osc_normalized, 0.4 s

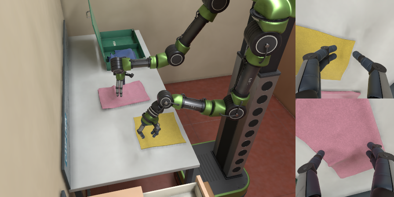R 592 -324 860, 0 1 -100, 39 92 1, 108, tips 0 -62 148, 12 63 149, -12 63 149. L 527 136 888, 6 1 -100, 99 15 6, 39, tips 0 29 146, 12 -28 147, -12 -28 147. Base. Camera 769 1068 1953, -19 -74 -65, -97 24 1

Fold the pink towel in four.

[0.002, 0.019, 0.006, -0.006, 0.001, 0.000, -0.92, 0.000, -0.034, -0.008, 0.000, 0.011, -0.009, 0.000, 0.019, -0.009, 0.000, 0.020, -0.005, -0.006, 0.001, 0.000, 0.38, 0.000, 0.000, 0.000, 0.000, 0.000, 0.000, 0.000, 0.000, 0.000, -0.006, -0.117, 0.000]
